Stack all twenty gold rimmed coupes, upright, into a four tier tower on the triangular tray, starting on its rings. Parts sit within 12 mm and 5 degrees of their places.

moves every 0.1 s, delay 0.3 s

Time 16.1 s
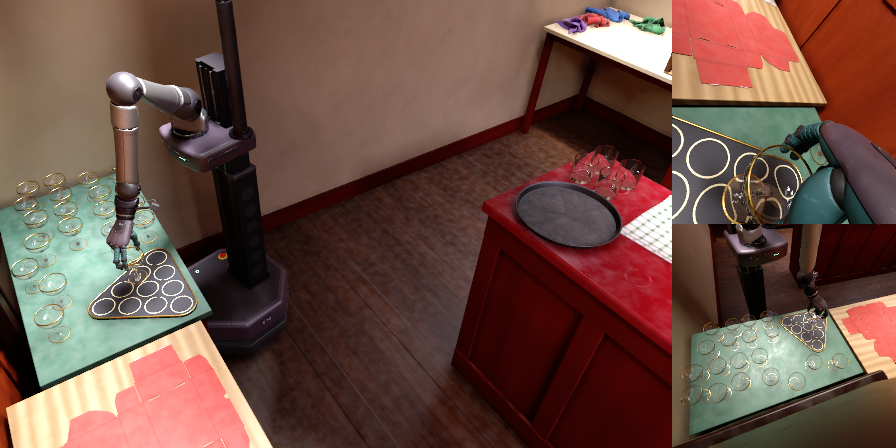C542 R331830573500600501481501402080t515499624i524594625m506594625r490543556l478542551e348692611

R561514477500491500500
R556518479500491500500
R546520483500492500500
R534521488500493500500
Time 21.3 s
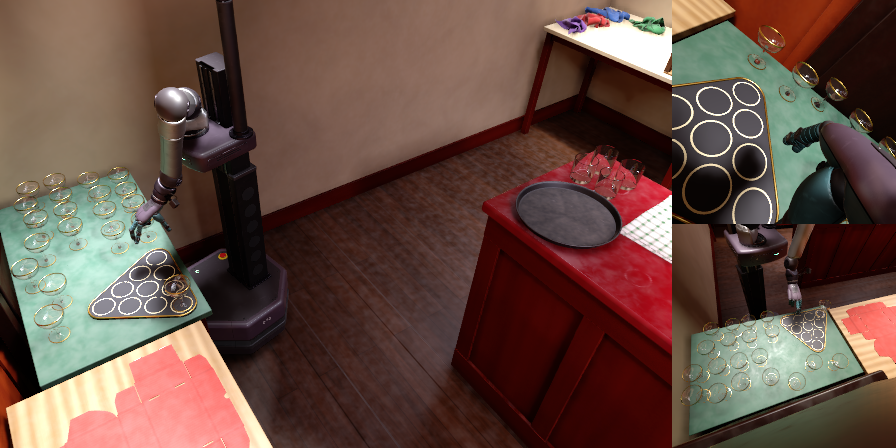C542 R332834613499600500411499455096t515488623i524606624m506606625r490540566l478539560e375701604

R473501547500525500500e467511495
R475505545500525500500
R477508544500524500500
R480513540500524500500
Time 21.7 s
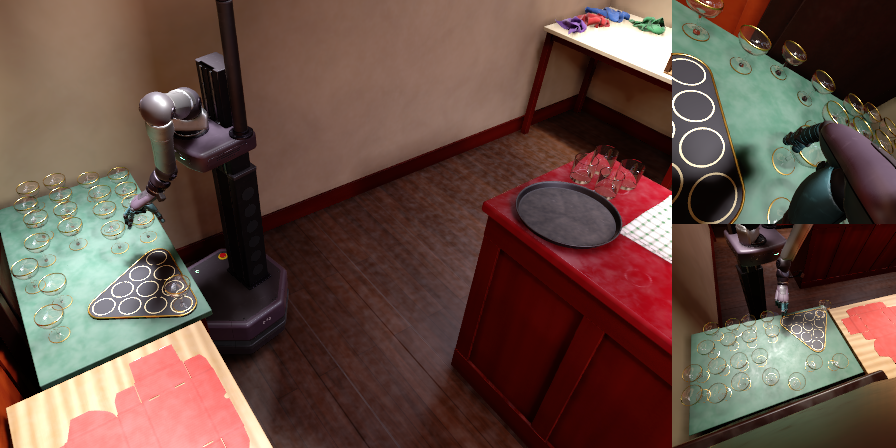C542 R322834628499600500402499481096t515488623i524606624m506606625r490540566l478539560e364704602

R483517536500523500500
R487520528500520500500
R491520521500515500500
R495515513
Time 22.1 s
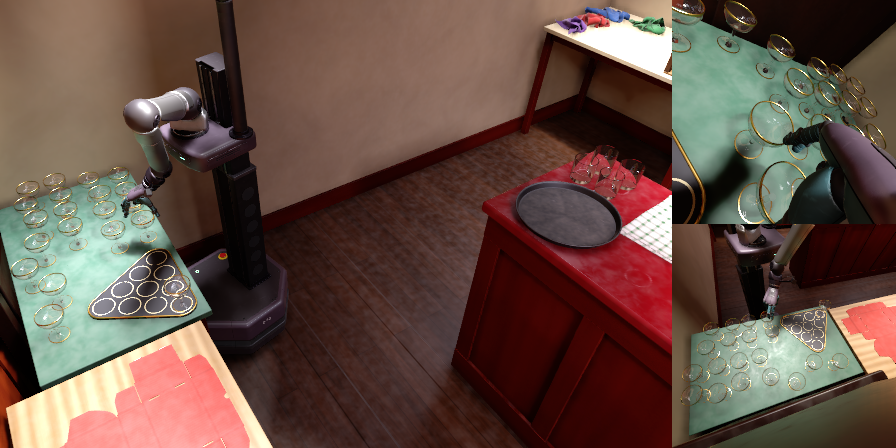C542 R314837642500600500400500509096t515488623i524606624m506606625r490540566l478539560e352710600

R498508508500504499500
hold
hold
hold
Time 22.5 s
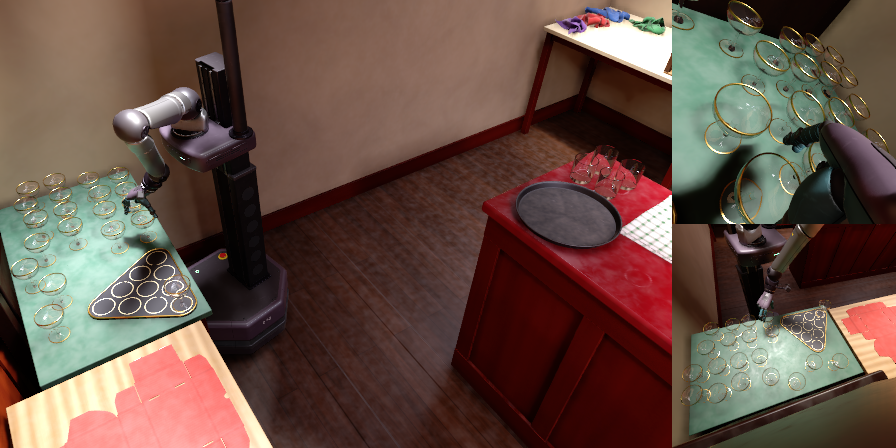C542 R312842648500600500403500524096t515488623i524606624m506606625r490540566l478539560e346716600

R499512500500500501500t500507501i500496501m500496500
R499522500t500510501i500488501m500488500
R500523500i500487501m500488500
R500514501t500507500i500495500m500495500
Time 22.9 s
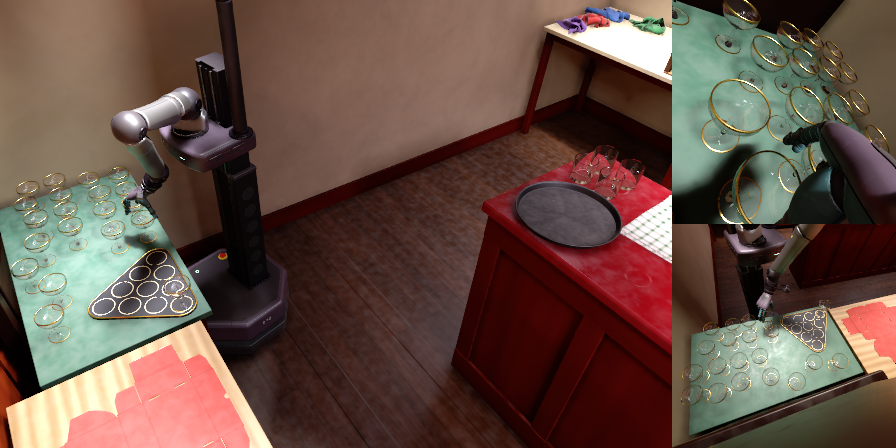C542 R311843648500600500403500525096t515488623i524606624m506606625r490540566l478539560e345718599

R500506501t500503500
R500503501t500507501i500498500m500498500r500500499l500500499
Rt500510501i499494501m500494500r500500497l501500497
Rt500513501i499493501m500493500
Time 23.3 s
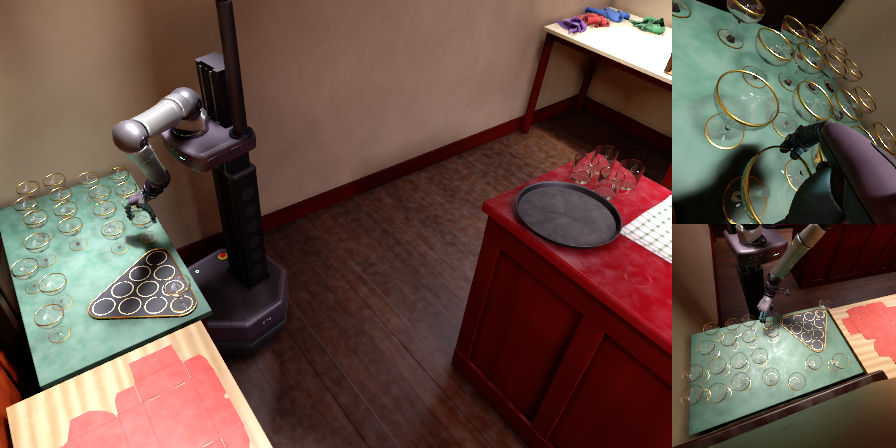C542 R311849648500600500403500525083t515498624i524595625m506596625r490540566l478539560e344724598

Rr500500497l501501497
Rt501514501i500493501m500493500r500500497
Rr500500497l500500498
Rr500500497l500500498
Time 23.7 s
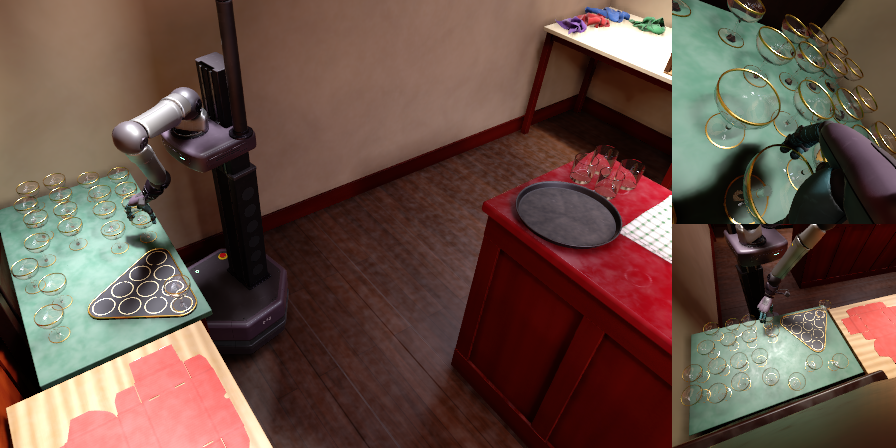C542 R311850648499600500403500525081t515499624i523594626m506595625r490540564l479539557e344725598

R501497500
R502492498500498500500r500501497l500501498
R504482493500495500500
R507470487500490500500e522466504
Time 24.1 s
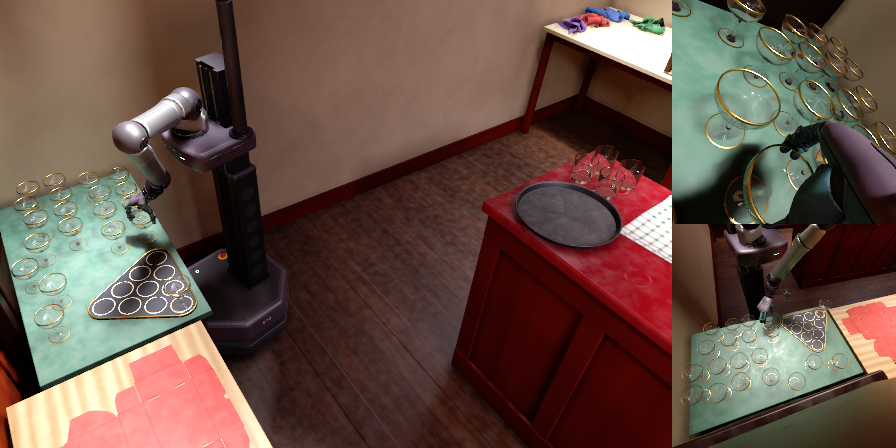C542 R311850648499600500403500525081t515499624i524594626m506595625r490540560l479540554e344724598

R510462479500485500500m500493500r499501498l500501498e531456508
R514461474500480500500e536454510
R517466469500477500500e538457512
R519472465500476500500r500502499
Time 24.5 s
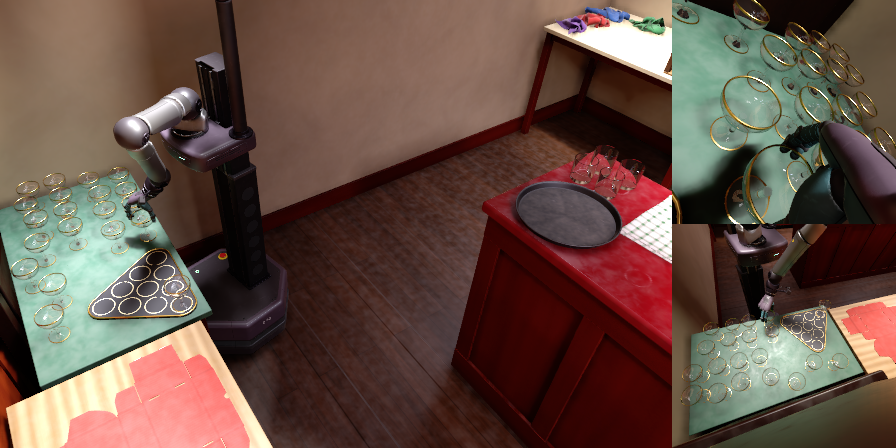C542 R313844645500600500402500519081t515499624i524594626m506595625r490541558l479541552e350715599

R521479461500476500500
R523485459500476500500
R525491457500476500500
R526494456500476500500
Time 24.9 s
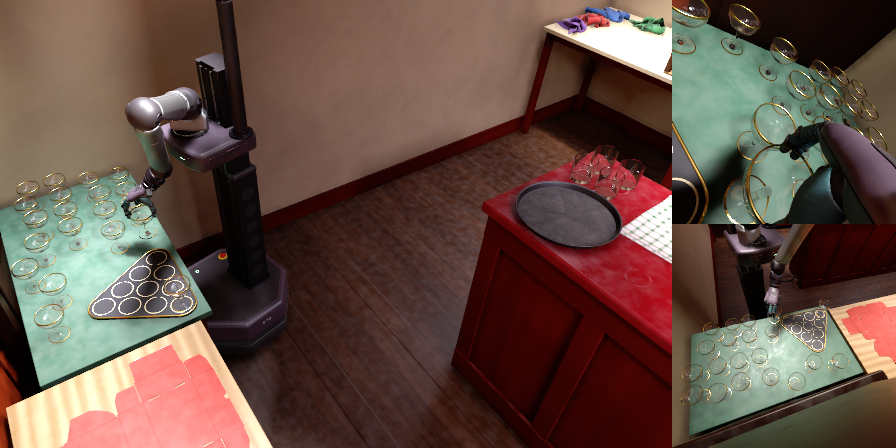C542 R318833634500600500400500493081t515499624i524594626m506595625r490542556l478542551e362702603

R527497455499476499500
R528499456499476499500
R529501456499476499500e524496506
R529503455500477500500e523499505
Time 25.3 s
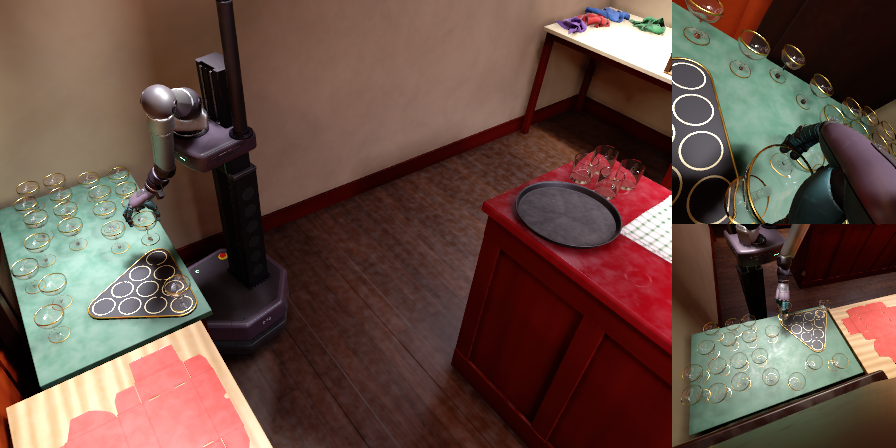C542 R326830620499600501406500467081t515499624i524594626m506595625r490543556l478542551e373697606

R529505456500476500500e519501503
R528506457500476500500
R527508459500476500500
R526509460499476500500
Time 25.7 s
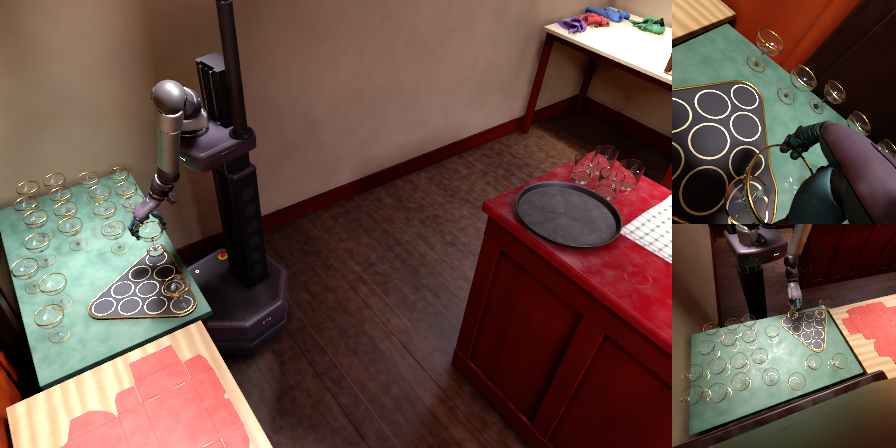C542 R336831605500600500418500443081t515499624i524594626m506595625r490543556l478542551e380696608

R524512463499477500500
R521515466499477500500
R518518472500480500500
R514520479500484499500
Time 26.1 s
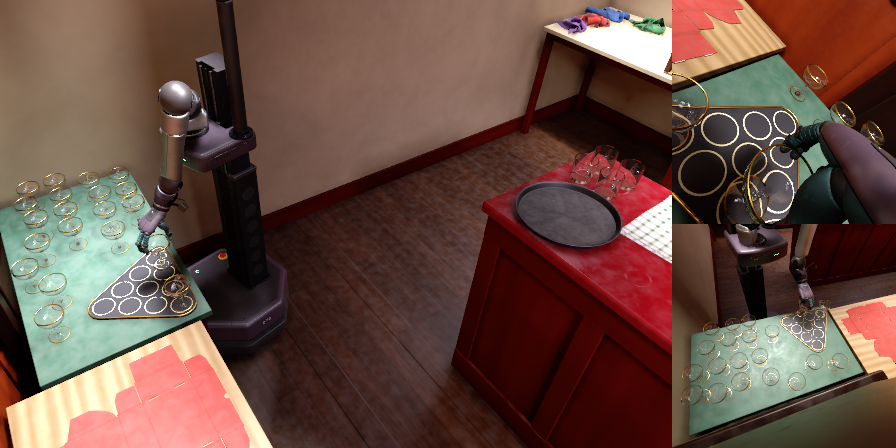C542 R345834591500600501437500422081t515499624i524594626m506595625r490543556l478542551e382698607

R510516487500489499500
R505510494
R502504498499498500500
hold
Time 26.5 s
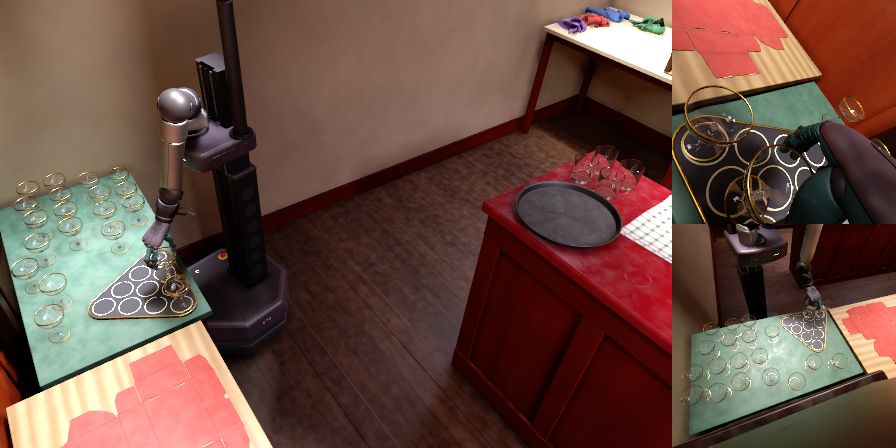C542 R351840582500600501455501411081t515499624i524594626m506595625r490543556l478542551e380703604

R500499501
hold
hold
hold
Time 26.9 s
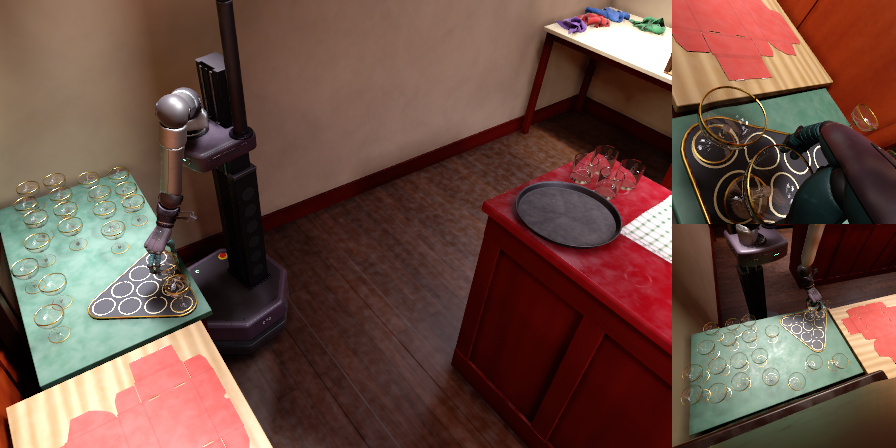C542 R352842580500600500458500409081t515499624i524594626m506595625r490543556l478542551e379705603

hold
R499498501
hold
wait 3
R503505499
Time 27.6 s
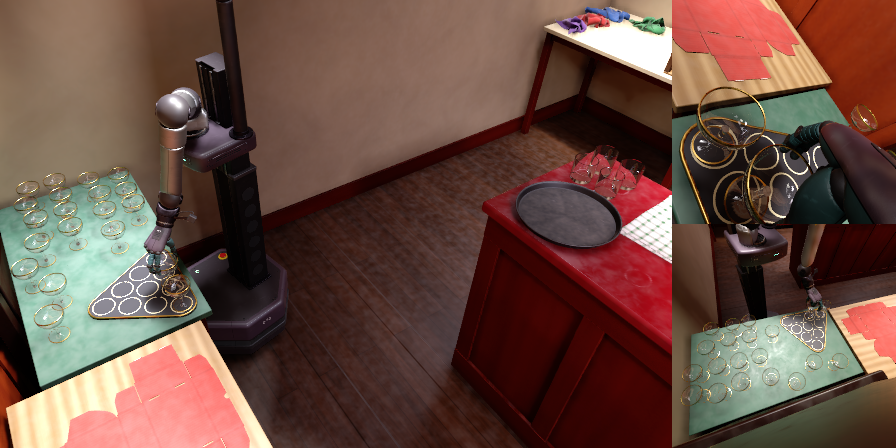C542 R351842580500600500458500409081t515499624i524594626m506595625r490543556l478542551e379705603

R504510497499500499500
R506513496
R504513497
R503511498499500500500
R502509500499500500500
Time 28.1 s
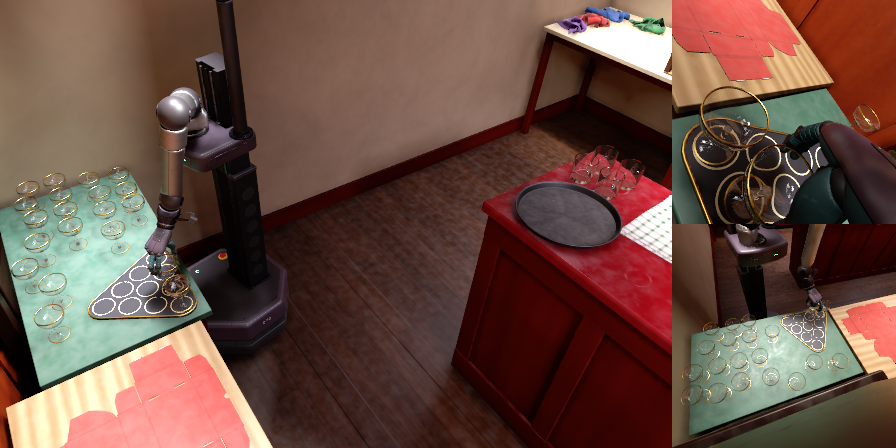C542 R352844579501600500458500409081t515499624i524594626m506595625r490543556l478542551e379707602

R501505501
hold
hold
Rt501510501i500495500m500495500
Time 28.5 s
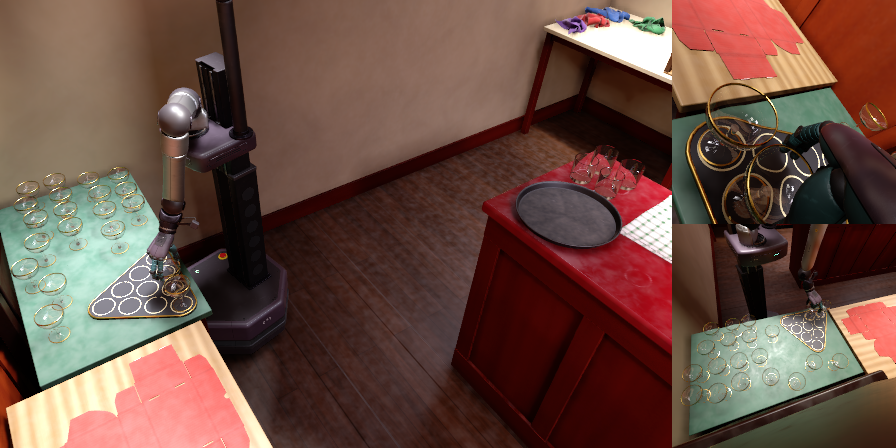C542 R353848578501600499458499409081t515499624i524594626m506595625r490543556l478542551e380710601

Rt500503500i500498500m500498500
R500499501t500499500i500501500m500501500
Rt500497500i500503500m500503500
Rt500495500i500503501m500505500
Rt500489499i500506500m500510500r500498504l500499504
Rt500492499i500507499l500499503
Ri500506498r500498507l501498506
Rl500500503
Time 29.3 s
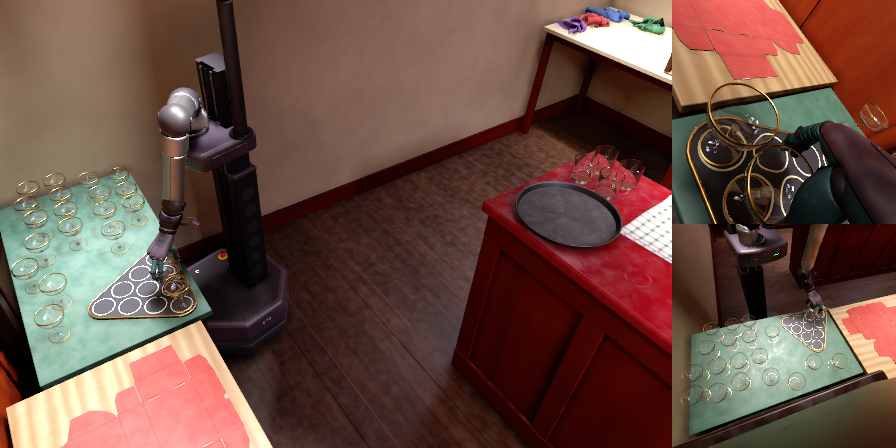C542 R353848578501600499458499409095t515491624i524600626m506602625r490542557l478541552e380711601

R499497501r500500504l500500503
R499492501r500500502l500500502
R495482504500501500500r500500502
R489471510500503500500t500501500r500500502
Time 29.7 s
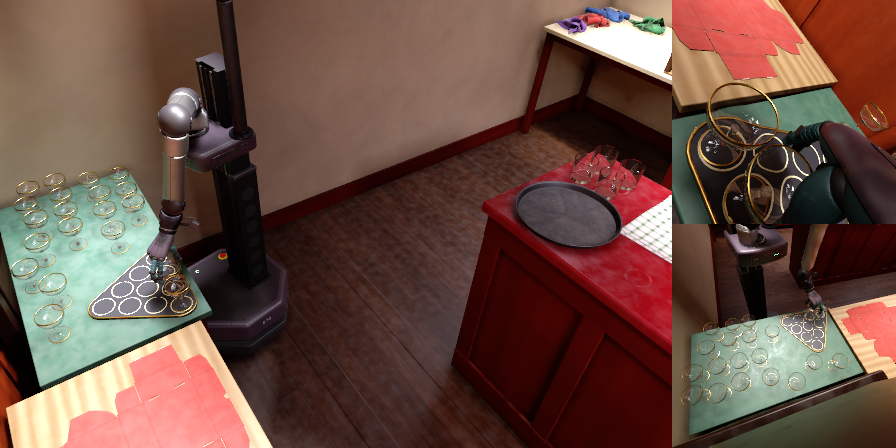C542 R353848578501600499458499409096t515487623i524605624m506606625r490540564l478540557e380711601

R479467519500504500500l501500501e487469512
R468471529500505500500e477474510
R458480537500505500500l501499501e466485504
R450490543500505500500e457496499
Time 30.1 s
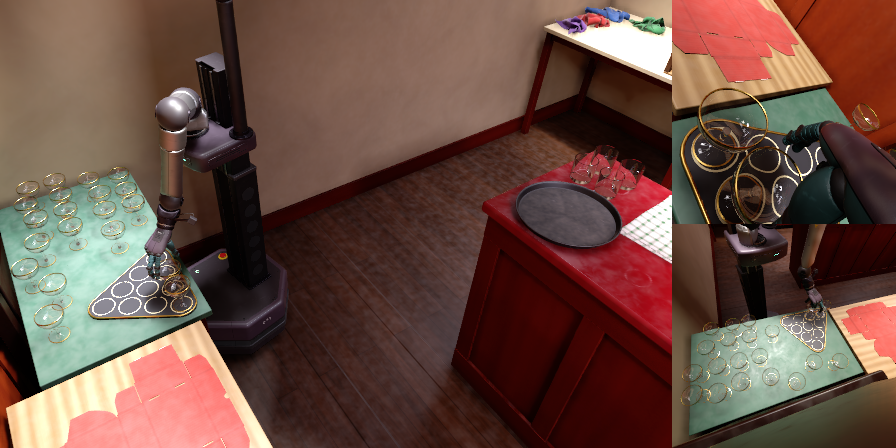C542 R350840581501600499456499410096t515487623i524606624m506606625r490540566l478540559e378703604

R446496547500506500500
R445500549500506500500
R444501550500506500500
R444500549500505500500
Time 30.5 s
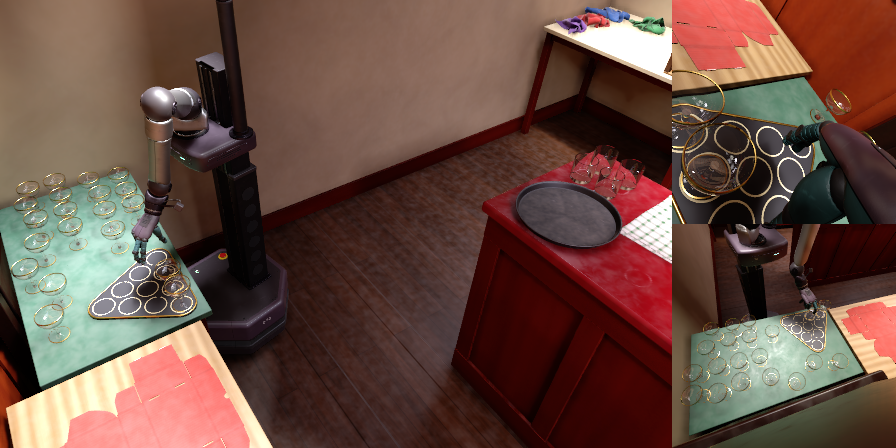C542 R335835593501600499451499413096t515488623i524606624m506606625r490540566l479539560e365700604

R443499549501505500500
R443498549501506500500e444509512
R444498549501506500500e445510516
R445499548500506500500e447510518
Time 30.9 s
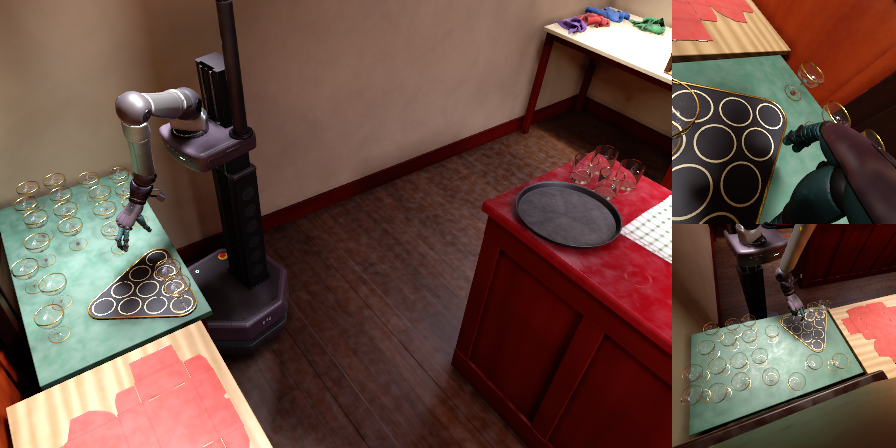C542 R316836608500600499445499416096t515488623i524606624m506606625r490540566l479539560e345704605

R449504545500505500500e449515518
R454513541500505500500
R464519532500505500500
R475521522
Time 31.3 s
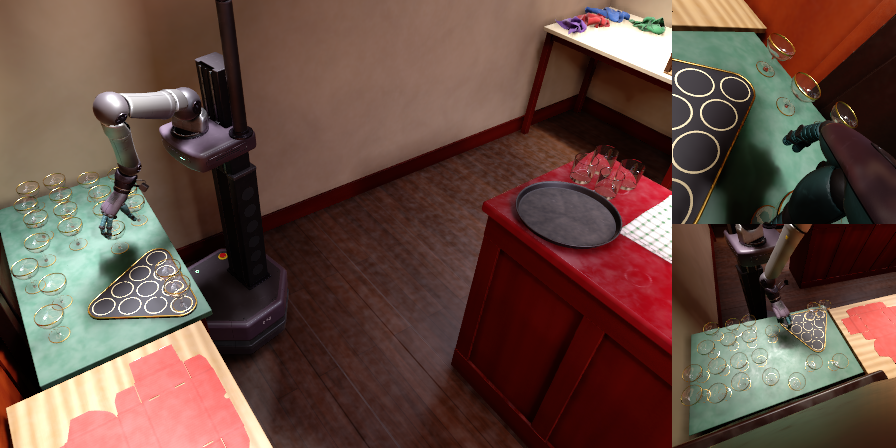C542 R298836624501600500440500420096t515488623i524606624m506606625r490540566l479539560e327707610

R487517513500503501500
R494510506
hold
R500501501
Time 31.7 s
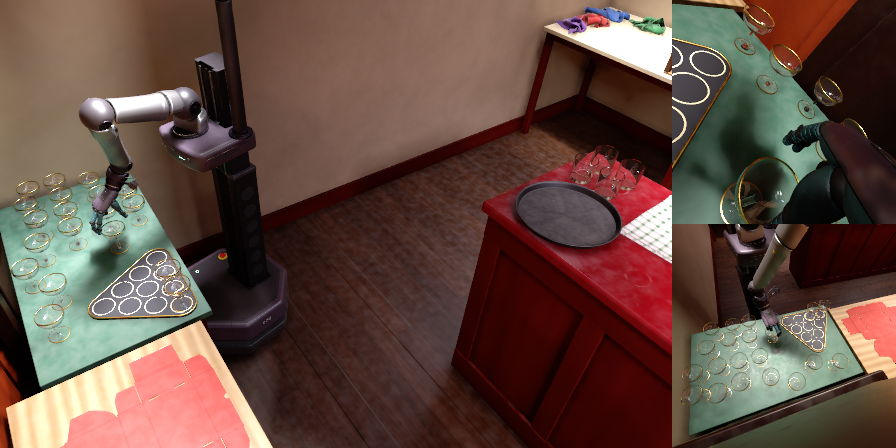C542 R288842632501600500437500423096t515488623i524606624m506606625r490540566l479539560e316715613

hold
hold
hold
hold
R501500501
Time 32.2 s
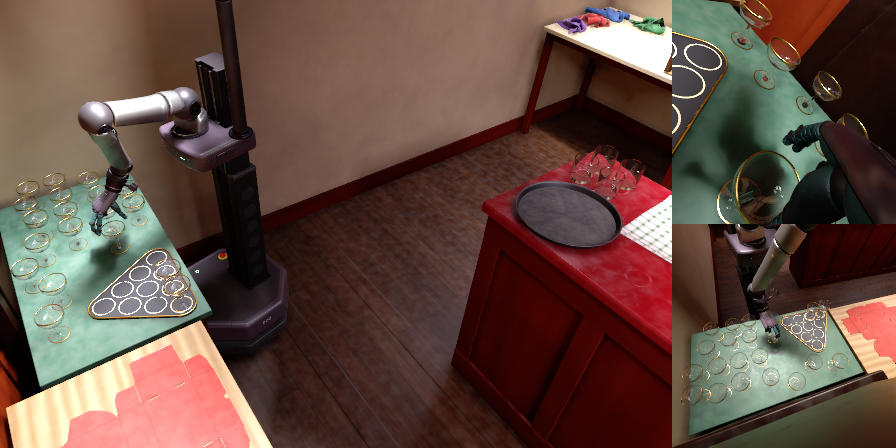C542 R288843633500600500436500423096t515488623i524606624m506606625r490540566l479539560e316717613

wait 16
R500512500t500513501i500490501m500490500
R501522500m500488500
R501522500t500511501i500492501m500488500
R501514501t500503501i500495500m500495500
R500507501500499500500t499526503i499497500m500499500
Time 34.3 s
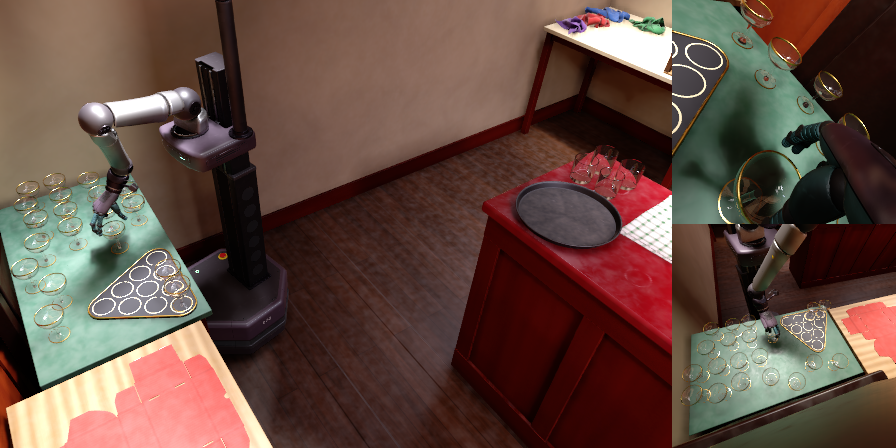C542 R288846632500600500436500423086t515497624i524597625m506598625r490540566l479539560e315720613

Rt500556497i499495501m500497501r500500498l500501498
Rt501558495i499492501m500494500r500500497l500500497
Rt503552494m500488500r500500497
Rm500484501r500500497l501500497
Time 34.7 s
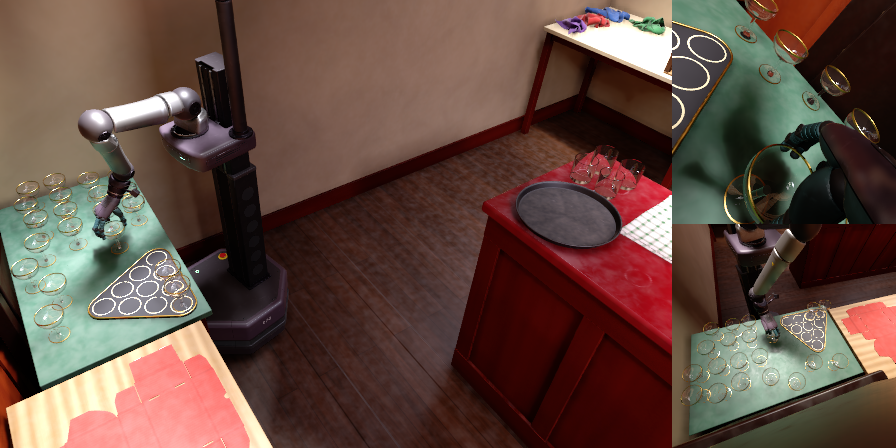C542 R288849633500600500436500423080t513505627i524600624m506601625r490540566l479539559e314723613

Rt505545493r500500497
Rt505544493i497480504r500500497l501501498
Rr500500497l500500498
R500499498
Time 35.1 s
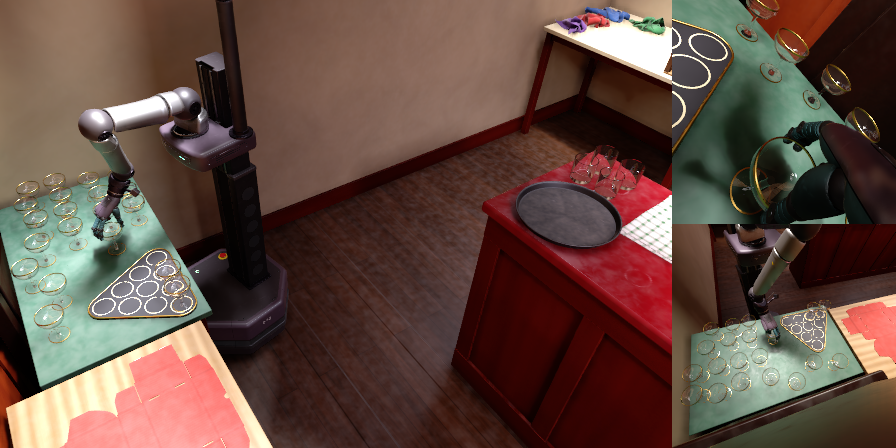C542 R288849633501600501436501423079t513513628i525607622m506608624r490540562l479539555e314723613

R501493496499498501500i497479504m500481502r500501497l500500498e506495497
R505483491499495501500e511485497
R510469485499490500500e519469497
R516461476500486500500t503543493r499501499l500501499
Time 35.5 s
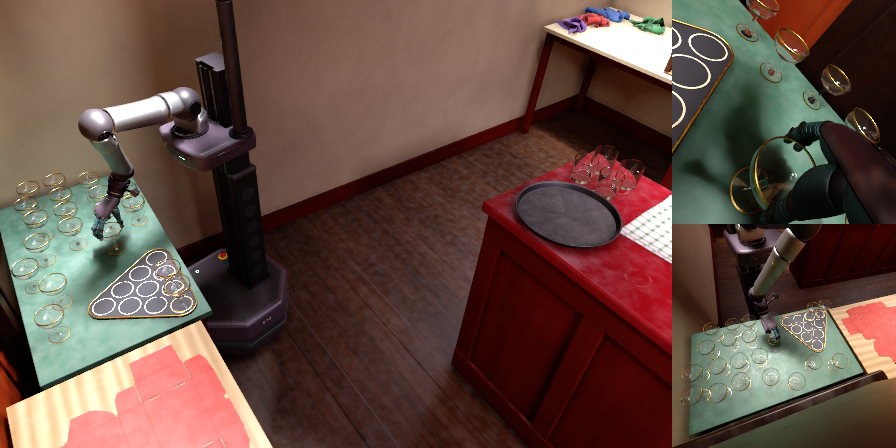C542 R288849632501600501437501423079t514514628i524608622m506608624r490540559l479539553e314722612

R522460463500482500500
R529466452500480500500
R534473444499478500500r500501499l500501499
R536481440499477500500e542473494
